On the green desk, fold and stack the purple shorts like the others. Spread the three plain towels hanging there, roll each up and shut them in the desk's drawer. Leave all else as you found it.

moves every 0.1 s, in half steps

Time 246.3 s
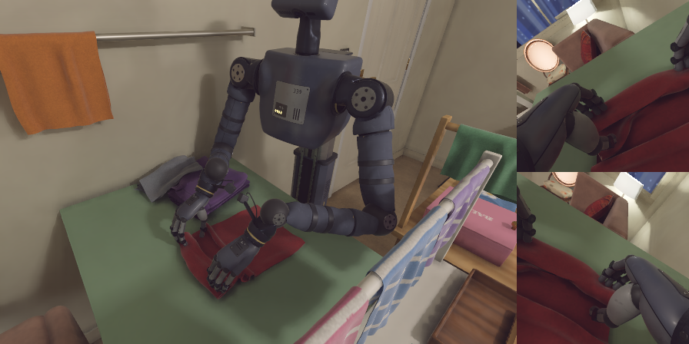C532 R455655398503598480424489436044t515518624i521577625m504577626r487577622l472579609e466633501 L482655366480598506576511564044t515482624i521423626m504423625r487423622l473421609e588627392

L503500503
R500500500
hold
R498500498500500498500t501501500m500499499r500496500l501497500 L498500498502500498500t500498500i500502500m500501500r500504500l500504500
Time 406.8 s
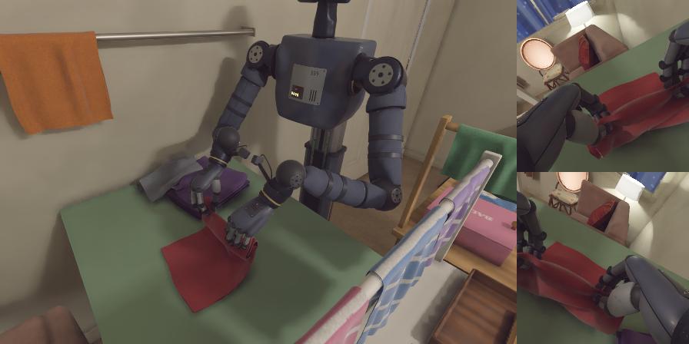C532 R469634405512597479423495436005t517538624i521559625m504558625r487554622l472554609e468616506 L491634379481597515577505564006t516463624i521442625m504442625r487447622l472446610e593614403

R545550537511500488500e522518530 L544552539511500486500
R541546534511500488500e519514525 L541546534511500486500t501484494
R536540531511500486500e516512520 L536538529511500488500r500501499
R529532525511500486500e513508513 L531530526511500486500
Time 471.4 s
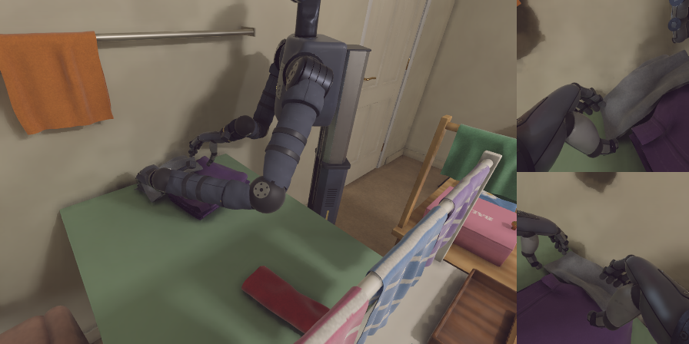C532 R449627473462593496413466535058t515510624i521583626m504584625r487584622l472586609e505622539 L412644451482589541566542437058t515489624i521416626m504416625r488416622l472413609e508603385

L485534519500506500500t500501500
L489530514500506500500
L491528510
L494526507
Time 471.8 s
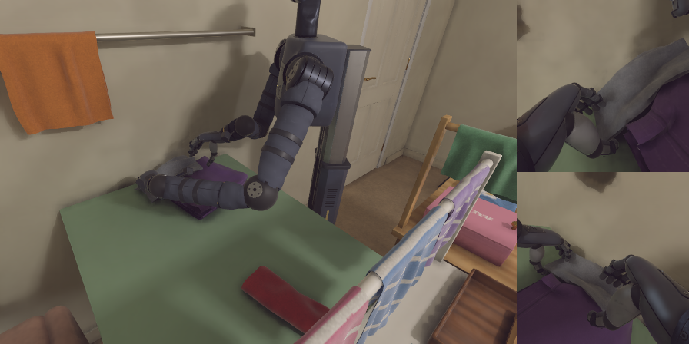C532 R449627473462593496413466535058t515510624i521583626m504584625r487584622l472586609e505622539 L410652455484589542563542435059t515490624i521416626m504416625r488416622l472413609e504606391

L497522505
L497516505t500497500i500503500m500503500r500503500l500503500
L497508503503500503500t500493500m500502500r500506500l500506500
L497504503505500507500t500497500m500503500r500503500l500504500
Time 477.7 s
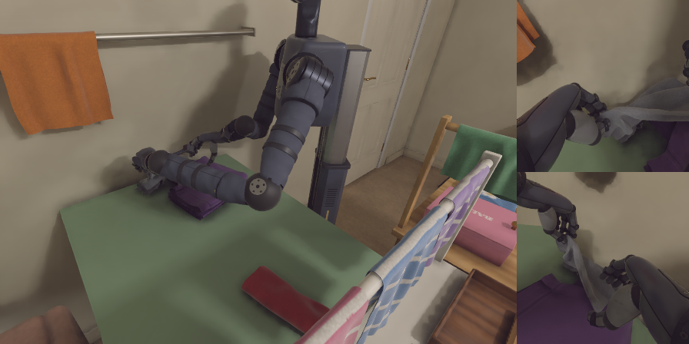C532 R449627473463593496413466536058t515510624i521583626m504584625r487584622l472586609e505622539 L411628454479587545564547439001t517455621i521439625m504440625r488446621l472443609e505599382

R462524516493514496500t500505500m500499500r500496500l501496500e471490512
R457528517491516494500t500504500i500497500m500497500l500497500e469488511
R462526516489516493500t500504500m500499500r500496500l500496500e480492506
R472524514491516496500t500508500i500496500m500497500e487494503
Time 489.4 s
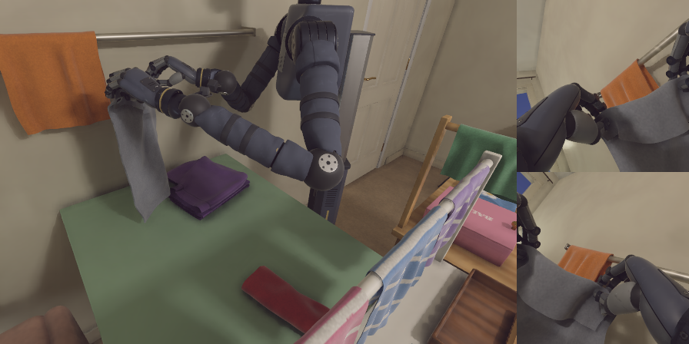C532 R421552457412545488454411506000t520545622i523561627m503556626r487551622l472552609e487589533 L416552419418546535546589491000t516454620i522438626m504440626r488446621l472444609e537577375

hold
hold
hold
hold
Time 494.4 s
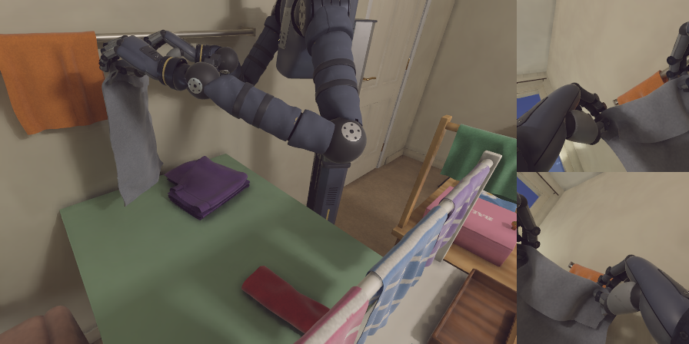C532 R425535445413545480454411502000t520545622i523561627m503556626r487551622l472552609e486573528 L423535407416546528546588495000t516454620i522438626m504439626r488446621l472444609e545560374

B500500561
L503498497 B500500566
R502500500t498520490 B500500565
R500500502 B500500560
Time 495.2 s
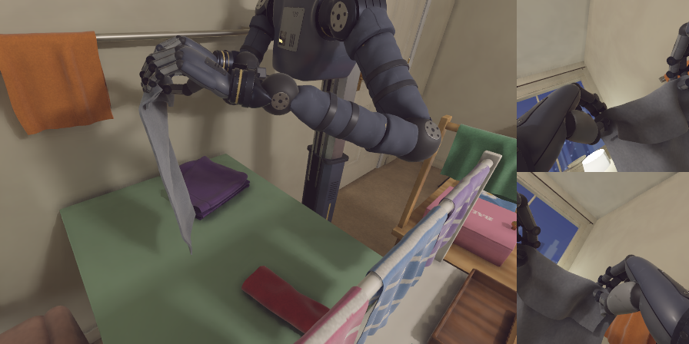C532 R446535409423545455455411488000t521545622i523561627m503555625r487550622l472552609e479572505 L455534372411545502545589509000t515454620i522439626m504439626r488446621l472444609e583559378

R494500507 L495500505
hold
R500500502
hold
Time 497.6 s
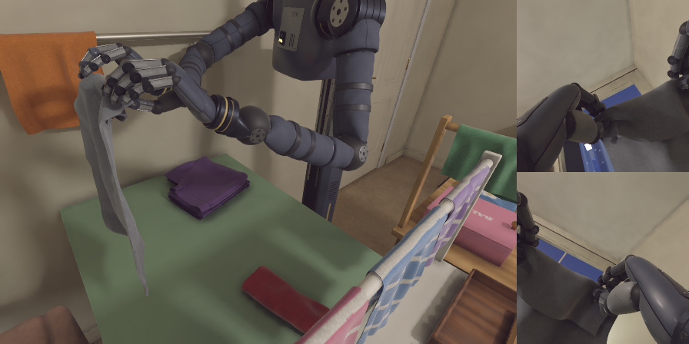C532 R425532375441517421487402488000t521545622i523561627m503554625r487550622l472552609e452540496 L450532346412517456513598511000t514453620i520438626m503439626r488447621l472445609e560581402

hold
R498502498 L498502498
hold
hold
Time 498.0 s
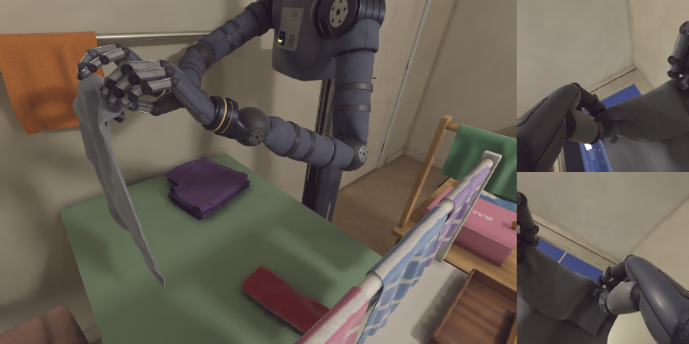C532 R425533375441518421486402488000t521545622i523561627m503554625r487550622l472552609e452540495 L450532345412517456514598511000t514453620i520438626m503439626r488447621l472445609e560580401

hold
hold
R498500500498500500500
L498500500
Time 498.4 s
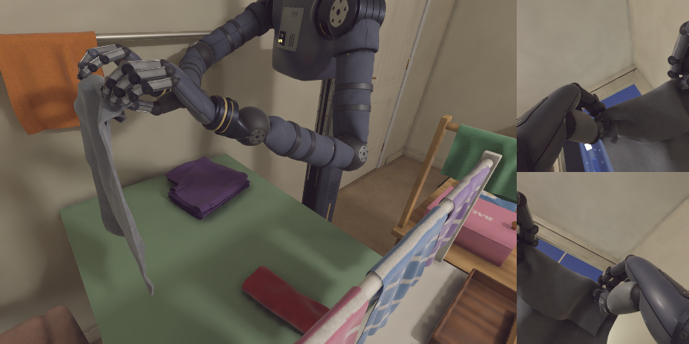C532 R425533375441517421486402489000t521545622i523561627m503554625r487550622l472552609e452540495 L450532345412517456514598511000t514453620i520438626m503439626r488447621l472445609e560580401

R499500504 L498500502 B500500501
R499498506 L497500503 B500500503
R497498505 L497498505 B500500505
R495498505 L495498505 B500500507
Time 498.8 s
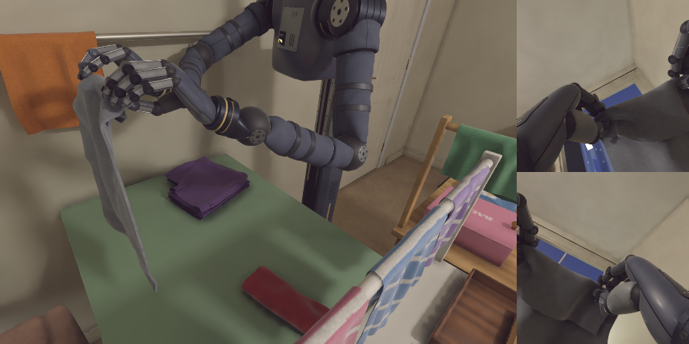C532 R426533374441517421486402489000t521545622i523561627m503554625r487550622l472552609e452540495 L450532345412517455513598511000t514453620i520438626m503439626r488447621l472445609e560581402

R492500508500502502500 L490500506500502500500 B500500509
R491500510500504502500 L486500507500504500500 B500500510
R489500514500504500500 L483498511 B500500512
R484498517500504500500 L480500514500504500500 B500500514
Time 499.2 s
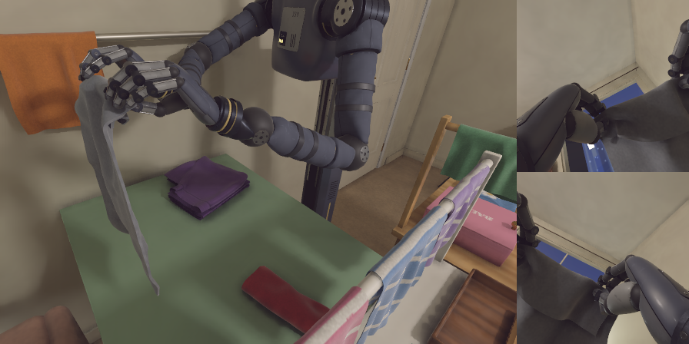C532 R427532373442517420487401489000t521545622i523561627m503554625r487550622l472552609e451541494 L452532343413517454513598511000t514453620i520438626m503439626r488447621l472445609e561581402

R481500522500504500500 L478500517500506500500 B500500516
R480500524500504500500 L475498521500506500500 B500500517
R478498526500506500500 L470498522500506500500 B500500518
R473500529500508500500 L466500523500506500500 B500500519
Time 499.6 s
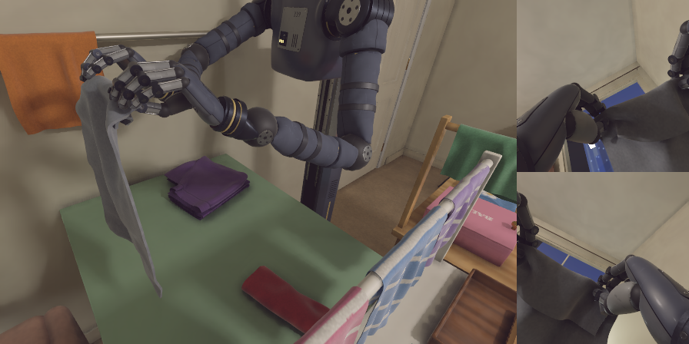C532 R429532371443517420487401489000t521545622i523561627m503554625r487550622l472552609e448542493 L454532343413517453513598511000t514453620i520438626m503439626r488447621l472445609e563580402

R470500532500508500500e483498523 L464502525500508500500 B500500520
R468500534500508500500 L461500526500508502500 B500500521
R468498534500508500500 L459498526500508500500 B500500522
R467500536500508500500 L456498529500508500500 B500500523
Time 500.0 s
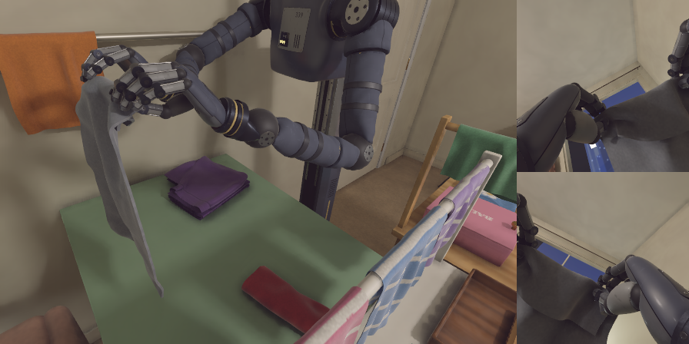C532 R429532371443517419487402488000t521545622i523561627m503554625r487550622l472552609e445542492 L455532342413517453513598511000t514453620i520438626m503439626r488447621l472445609e563580401

R465500537500508500500 L458500529500508500500 B500500523
R464500539500508500500 L456500531500508500500 B500500523
R462500539500510500500e483498531 L454500532500510500500 B500500523
R462500539500510500500e481496529 L452498532500510500500 B500500524
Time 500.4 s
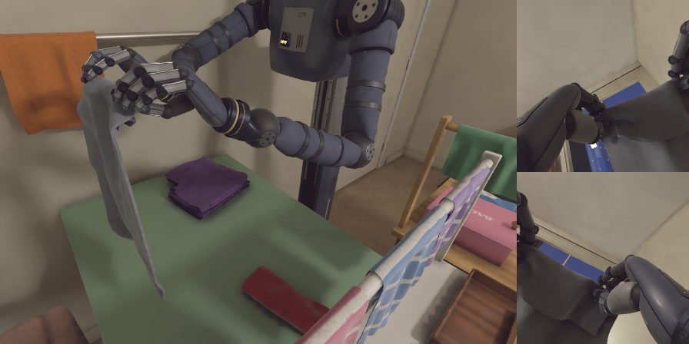C532 R429533370444517419487402488000t521545622i523561627m503554625r487550622l472552609e441542491 L455532342414517452513598511000t514453620i520438626m503439626r488447621l472445609e564579402

R462498539500508500500 L454500529500510500500 B500500524
R462500539500508500500 L454500531500510500500 B500500523
R462498539500510500500 L454500532500510500500 B500500522
R464498541500510500500 L454498532500510500500 B500500521
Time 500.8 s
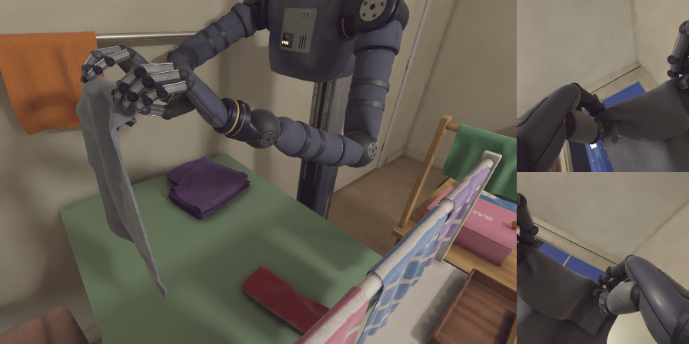C532 R430532370444518419487402488000t521545622i523561627m503554625r487550622l472552609e437543490 L455533342413517453513598511000t514453620i520438626m503439626r488447621l472445609e565578401

R464500539500510502500e485498531 L454498531500508500500 B500500521
R465500537498508502500e485496529 L456498529500508500500 B500500520
R466498533498508500500e485498529 L459500528500508500500 B500500519
R468500534500508500500e486500527 L461500526500508500500 B500500517
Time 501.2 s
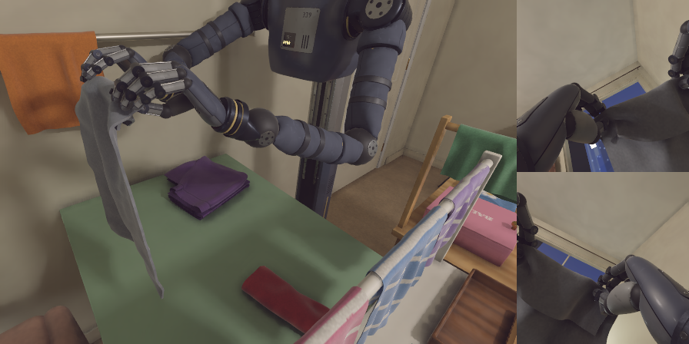C532 R429532371443517419487401489000t521545622i523561627m503554625r487550622l472552609e434543489 L454533342413517453513598511000t514453620i520438626m503439626r488447621l472445609e565576402

R470500532500508500500e487500528 L462500524500508500500 B500500516
R471500530500508500500e488498526 L464498525500508500500 B500500514
R475500527500506500500 L468500523500506500500 B500500512
R478500526500506500500 L473500520500506500500 B500500511
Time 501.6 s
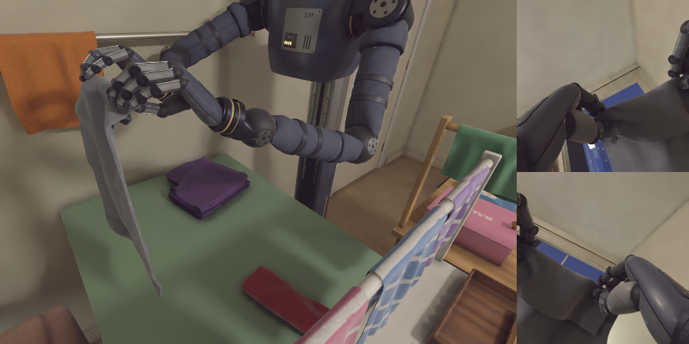C532 R428533372442517420487402489000t521545622i523561627m503554625r487550622l472552609e431542490 L453532343413517454513599511000t514453620i520438626m503439626r488447621l472445609e565575401

R481498522500506500500 L476500517 B500500510
R484498517 L478500514500504500500 B500500507
R484500515500504500500 L481498512500504500500 B500500505
R487500513 L485498511500504500500 B500500504
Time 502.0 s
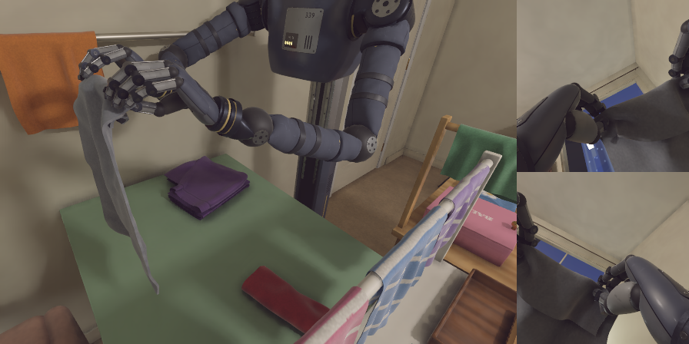C532 R426532373441517421487402489000t521545622i523561627m503554625r487550622l472552609e430543490 L451532344412517455513598511000t514453620i520438626m503439626r488447621l472445609e564574401

R491500510 L490500510
R498500510 L496500507 B501500500
R503500513500502500500 L502500511 B504500499
R505500515 L505500513 B507500499
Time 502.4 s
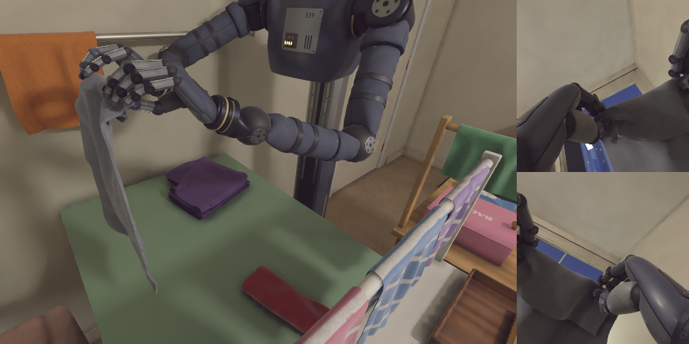C532 R426532375441517421486402489000t521545622i523561627m503554625r487550622l472552609e429543491 L450532346412517455513598511000t514453620i520438626m503439626r488447621l472445609e563574402

R509500514 L509502514 B510500500
R513500515 L513500515 B512500500
R517500516e496498509 L516502518500502500500 B513500500
R518500519 L518500521 B513500500
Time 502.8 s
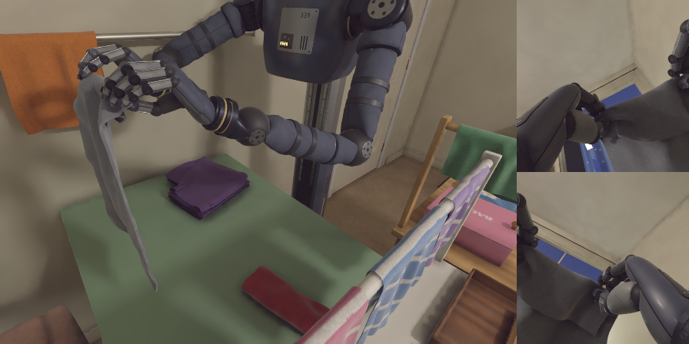C532 R425532375441517421486402489000t521545622i523561627m503554625r487550622l472552609e425543490 L450533345412517456514598511000t514453620i520438626m503439626r488447621l472445609e562577401

R518498521 L520498521 B513500500
R518500521 L518498521 B512500500
R515500516 L512500517 B510500500
R510500510 L509498512 B508500500
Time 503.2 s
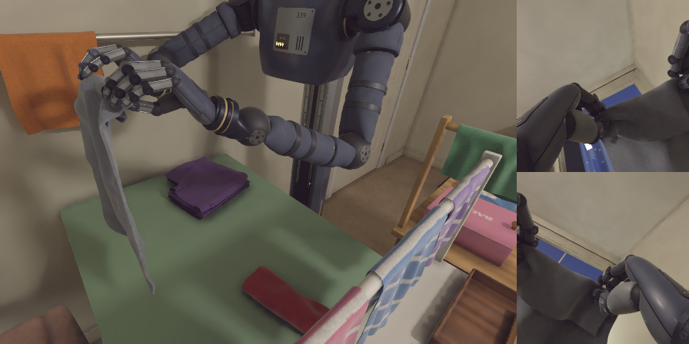C532 R425533375441517421486402489000t521545622i523561627m503554625r487550622l472552609e421544488 L450532345412517456514598511000t514453620i520438626m503439626r488447621l472445609e561579401

R506498508 L506498508 B506500500
L503500503
hold
hold
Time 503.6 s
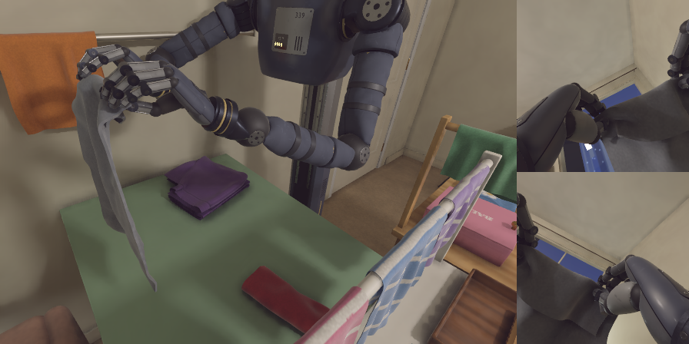C532 R425532375441517421486402489000t521545622i523561627m503554625r487550622l472552609e420545488 L450533345412517456514598511000t514453620i520438626m503439626r488447621l472445609e561580401

L502498502
hold
R500500500
hold
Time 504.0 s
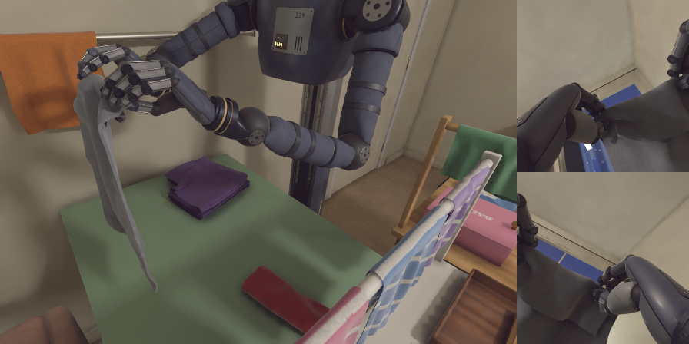C532 R425532375441517421486402489000t521545622i523561627m503554625r487550622l472552609e420545488 L450532345412517456514598511000t514453620i520438626m503439626r488447621l472445609e561580401

hold
hold
hold
hold
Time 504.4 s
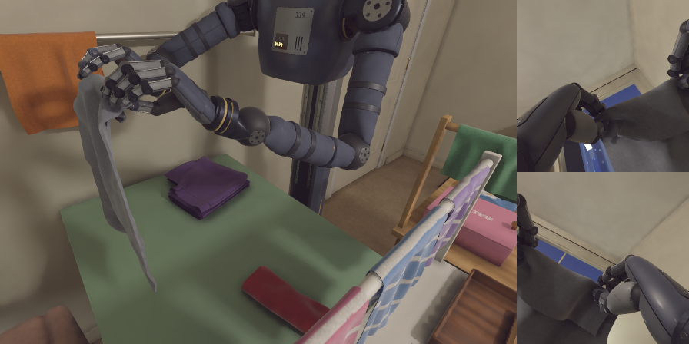C532 R425532375441517421486402489000t521545622i523561627m503554625r487550622l472552609e420545488 L450532345412517456513598511000t514453620i520438626m503439626r488447621l472445609e561580401

hold
hold
hold
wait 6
Re513524507
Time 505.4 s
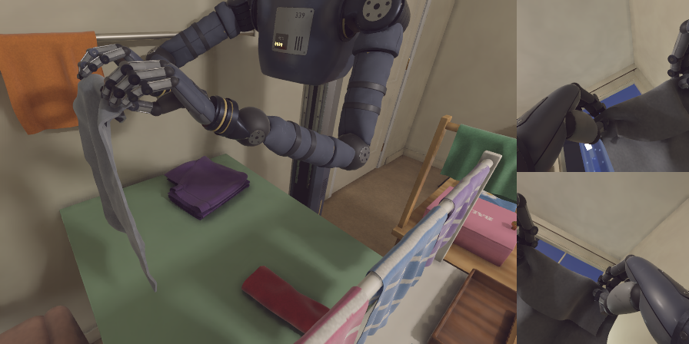C532 R425532375441517421487402489000t521545622i523561627m503554625r487550622l472552609e420545488 L450532345412517456513598511000t514453620i520438626m503439626r488447621l472445609e561580401

Re527552514
R502500500e538562515
Re542560514
Re549560511
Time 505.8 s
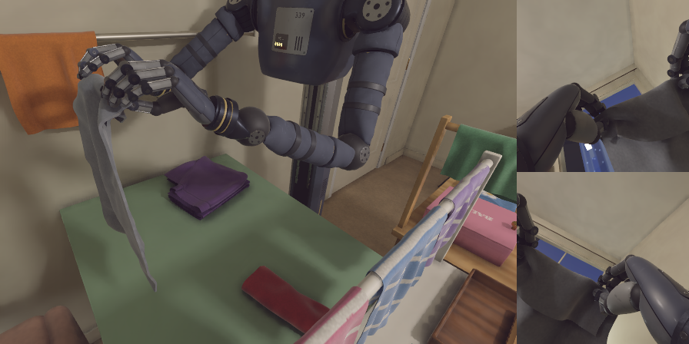C532 R425532375441517421486402489000t521545622i523561627m503554625r487550622l472552609e428557491 L450532345412517456513598511000t514453620i520438626m503439626r488447621l472445609e561580401

Re554558508
Re556556507
Re561554502
Re566550499
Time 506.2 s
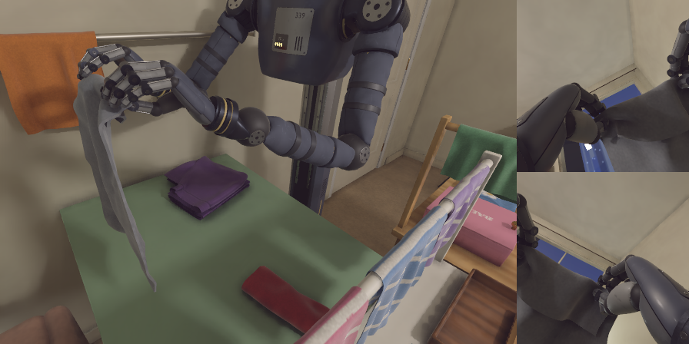C532 R425532375441517421486402489000t521545622i523561627m503554625r487550622l472552609e441569492 L450532345412517456514598511000t514453620i520438626m503439626r488447621l472445609e561580401

Re571546496
Re569540493
Re545522494
hold
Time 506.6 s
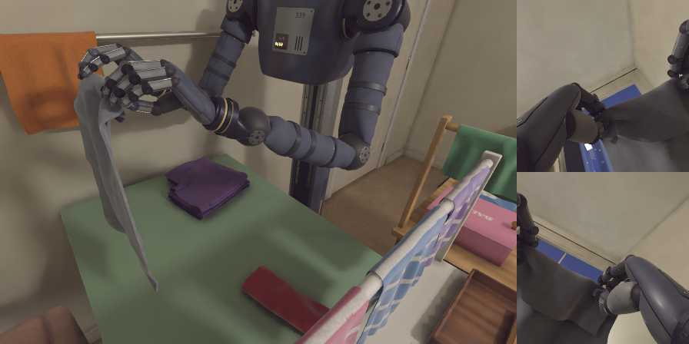C532 R425532375441517421486402489000t521545622i523561627m503554625r487550622l472552609e454577491 L450532345412517456513598511000t514453620i520438626m503439626r488447621l472445609e561580401

hold
hold
hold
hold
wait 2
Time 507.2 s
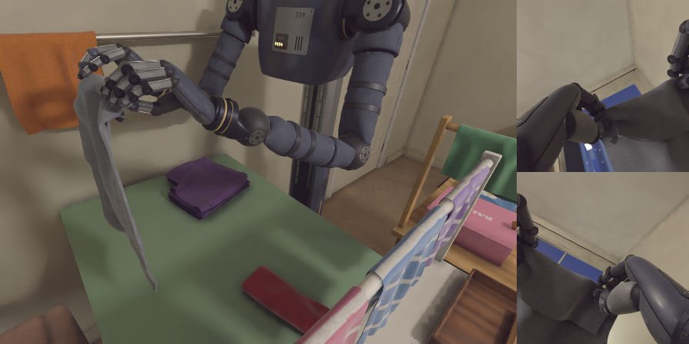C532 R425532375441517421486402489000t521545622i523561627m503554625r487550622l472552609e454577491 L450532345412517456513598511000t514453620i520438626m503439626r488447621l472445609e561580401

Re498508498 L500498500e494510501
R500498502e497516493 Le490516500
Re495518493 Le487520501
R500496500e492518490 Le487522501
